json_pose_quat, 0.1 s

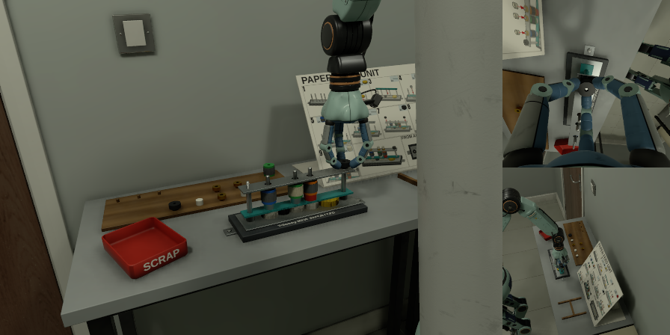R 400 -50 107, 0 -1 -100, -93 36 0, 22, tips 0 -19 146, 18 9 146, -15 9 146. Base. Camera -199 371 357, 89 -31 -34, -36 -93 -7
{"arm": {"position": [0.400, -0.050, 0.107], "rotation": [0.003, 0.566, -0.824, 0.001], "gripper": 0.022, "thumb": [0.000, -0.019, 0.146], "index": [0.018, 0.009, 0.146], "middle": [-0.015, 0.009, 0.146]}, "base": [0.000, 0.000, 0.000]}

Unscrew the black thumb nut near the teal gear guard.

{"arm": {"position": [0.399, -0.050, 0.109], "rotation": [0.003, 0.537, -0.844, 0.001], "gripper": 0.009, "thumb": [0.000, -0.020, 0.146], "index": [0.019, 0.010, 0.146], "middle": [-0.016, 0.009, 0.146]}}
